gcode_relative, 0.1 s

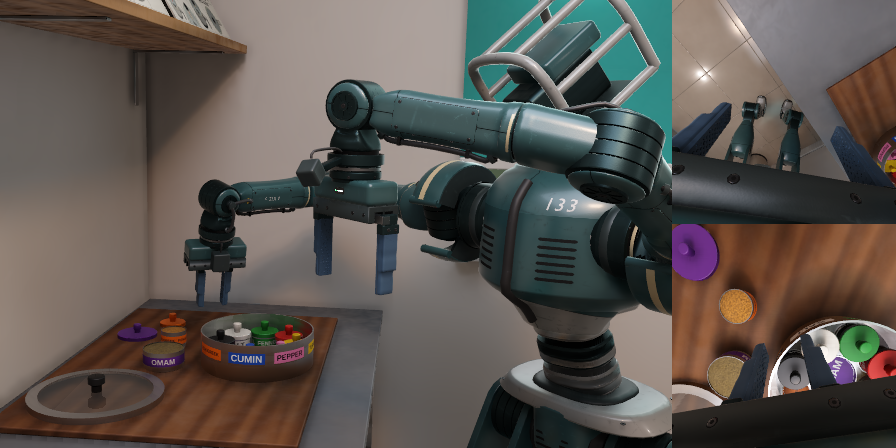R 352 -568 981, -4 -21 -98, -98 21 -1, 36. L 460 4 1154, 0 0 -100, 0 -100 0, 110. Base. Camera 1039 723 1361, -60 -78 -15, -80 61 3

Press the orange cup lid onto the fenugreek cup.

T1 G91 G1 X-1.6 Y-24.7 Z-0.1 A0.1 B0.0 C0.2 S36.2
